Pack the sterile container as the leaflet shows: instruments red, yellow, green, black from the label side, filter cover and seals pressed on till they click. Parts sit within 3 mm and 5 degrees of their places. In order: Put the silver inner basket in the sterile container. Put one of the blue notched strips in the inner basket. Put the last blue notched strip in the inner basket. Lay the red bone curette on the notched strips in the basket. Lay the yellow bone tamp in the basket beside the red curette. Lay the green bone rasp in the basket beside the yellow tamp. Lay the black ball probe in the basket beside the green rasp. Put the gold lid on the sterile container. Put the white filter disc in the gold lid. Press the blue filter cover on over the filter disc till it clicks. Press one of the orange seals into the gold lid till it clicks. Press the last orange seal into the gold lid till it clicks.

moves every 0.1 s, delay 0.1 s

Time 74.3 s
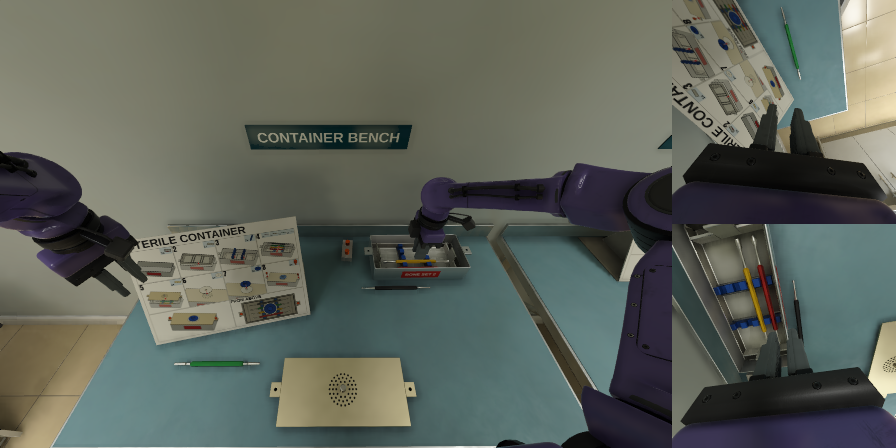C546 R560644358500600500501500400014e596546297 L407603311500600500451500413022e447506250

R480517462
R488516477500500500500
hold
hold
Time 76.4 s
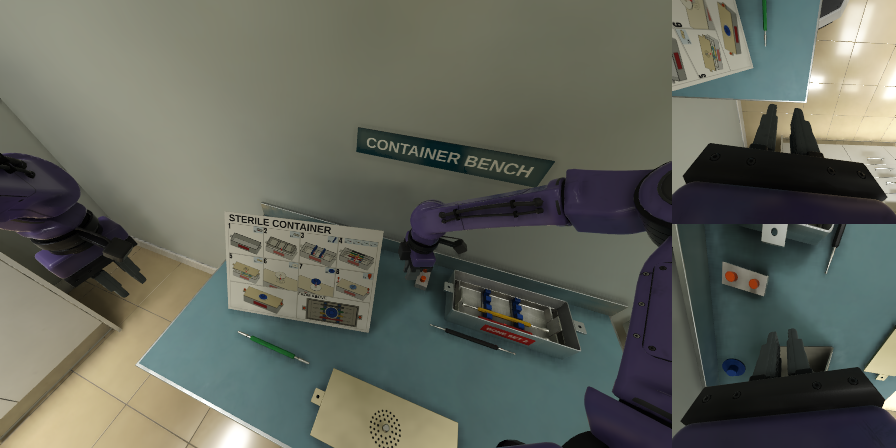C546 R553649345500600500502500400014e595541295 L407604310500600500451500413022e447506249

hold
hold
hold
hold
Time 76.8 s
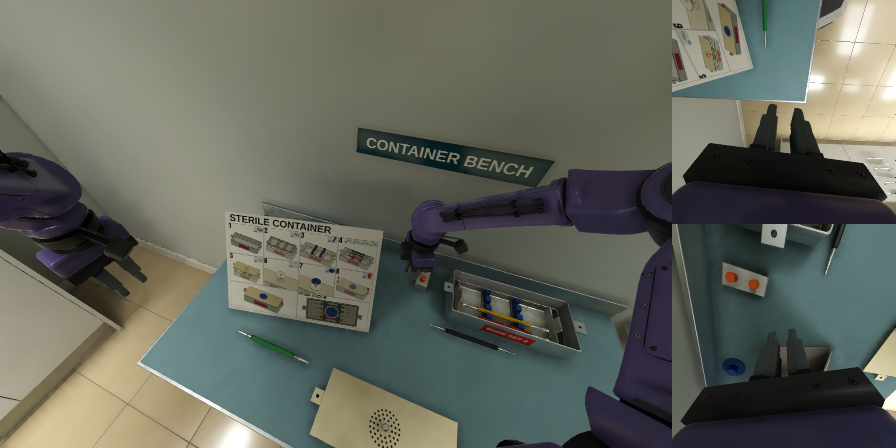C546 R553649346500600500502500400014e595541296 L407603311500600500451500413022e447506250

hold
hold
R494500487500501500510
R487500473500502500500
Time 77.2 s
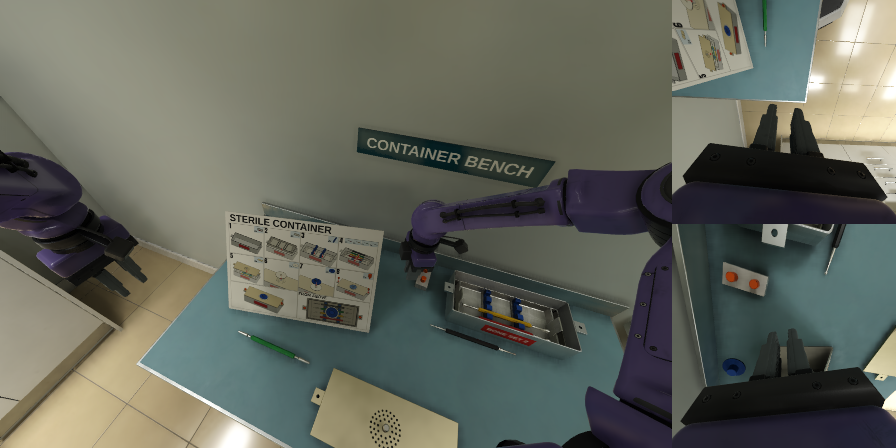C546 R553649346500600500502500400014e595541296 L407603311500600500451500413022e447506250

R479500457500504500500
R473499445500505500500
R468500439500506500500e479475492
R465501437500506500500e473475494
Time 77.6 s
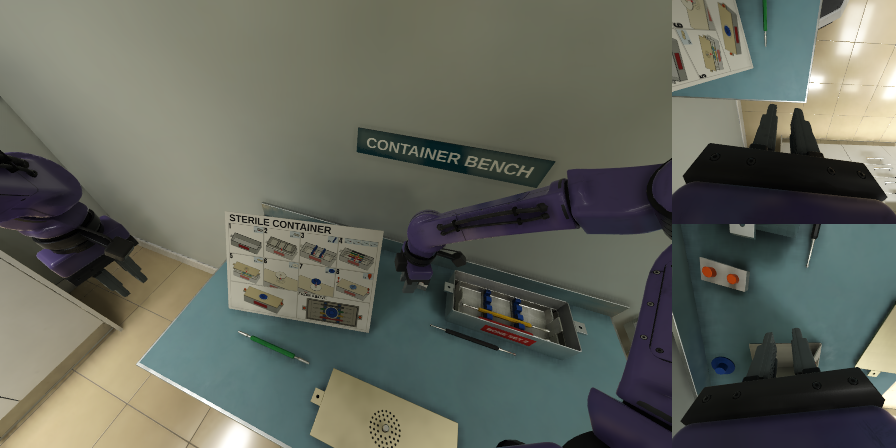C546 R548649335500600500498500400024e592536293 L407603311500600500451500413022e447506250

R462502438499506500500
R460502439499507500500
R456503442499507500500
R452503445499507500500
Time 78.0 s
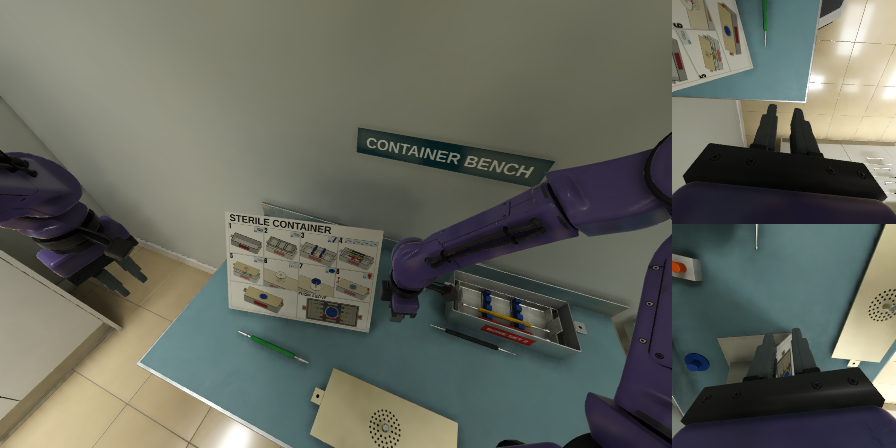C546 R536650316500600501492501400024e582528292 L407603311500600500451500413022e447506250

R447504450499507500500e436489497
R443506456499508501500e435495497
R438508466500508501500e436503498
R433509475500508501500
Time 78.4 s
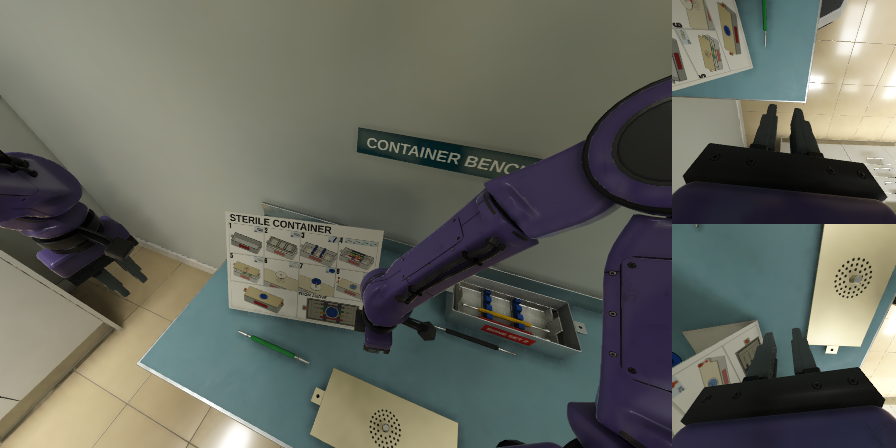C546 R520651300501600500484501401024e562523291 L407603311500600500451500413022e447506250

R430510488500507501500
R428511499499507501500
R428512510499506501500
R429512518499506501500e464536514
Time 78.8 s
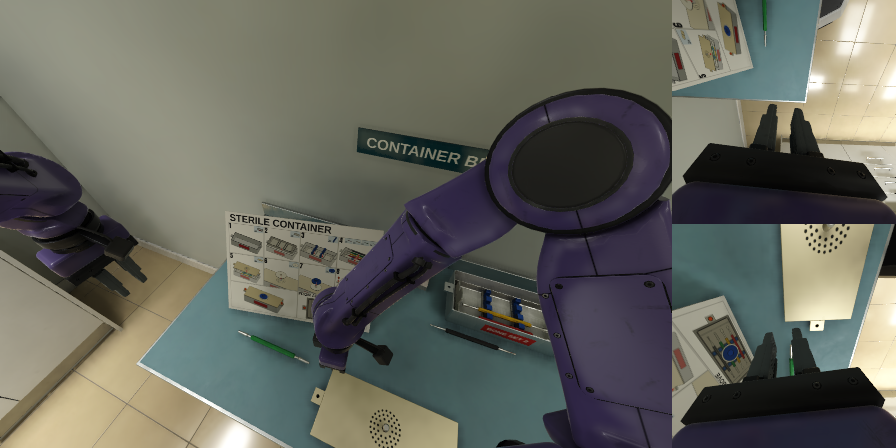C546 R500654294501600501475501403024e543527291 L407603311500600500451500413022e447506250

R430513523500506501500e472544520
R431515525500506501500e479554525
R433518526500506501500e482563526
R437521525500505501500e482567521
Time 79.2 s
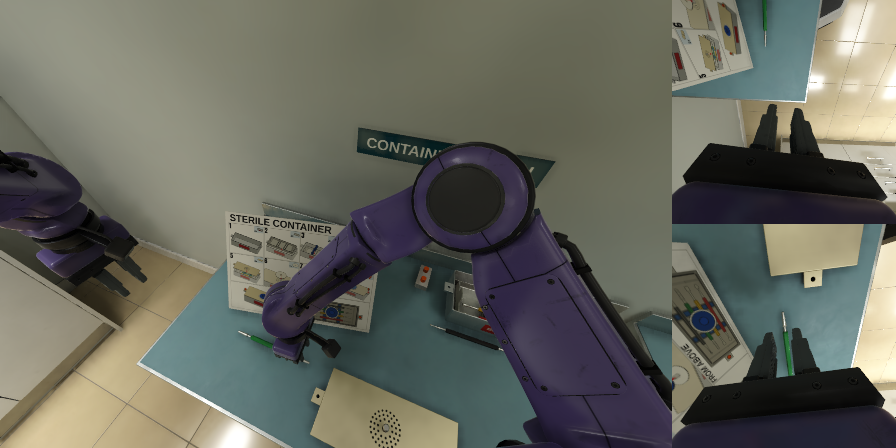C546 R478658300501600500469500405024e533540297 L407603311500600500451500413022e447506250

R449523522501504501500e485563515
R463523516501503501500e489554510
R479518510
hold
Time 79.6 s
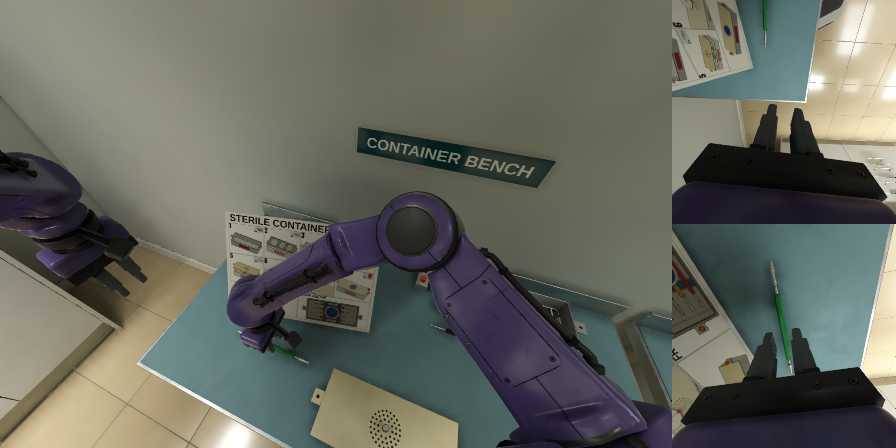C546 R461665306501600499465500406024e528560302 L407603311500600500451500413022e447506250

hold
R499501502
hold
hold
